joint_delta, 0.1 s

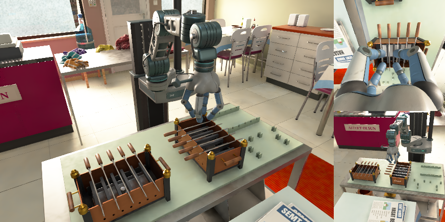R joints 41 -34 31 67 -1 82 -137, 636 -158 246, 0 0 -100, -66 75 0, 35, tips 0 -27 157, 27 0 157, 0 27 157, -26 0 157. Torso joints 571. Base. Camera 1155 -561 623, -78 40 -49, 48 88 -3

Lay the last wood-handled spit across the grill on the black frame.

done
